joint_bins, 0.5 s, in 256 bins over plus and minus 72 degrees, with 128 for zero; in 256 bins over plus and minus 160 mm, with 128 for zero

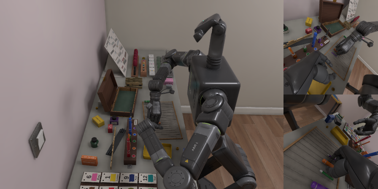R joints 40 65 -74 134 69 -48 -35, 235 -136 22, 7 1 -100, -7 100 0, 6, tips 15 32 124, 15 62 125, 6 43 74, -10 40 66, -21 39 59. L joints 54 55 -73 129 94 -52 50, 232 42 135, -72 -46 -52, -69 58 43, 11, tips 15 -28 125, 16 -65 126, 7 -44 74, -10 -40 66, -21 -39 60. Torso joints 312. Base. Camera 310 999 980, 1 -83 -56, -100 -2 2

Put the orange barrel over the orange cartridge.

128 128 128 128 128 128 128 0 128 131 128 129 124 128 128 128 128 128 128 128 128 128 128 128 128 128 128 128 128 128 30 128 128 128 128 128 128 128 128 128 128 128 128 128 128 128 128 128 128 128
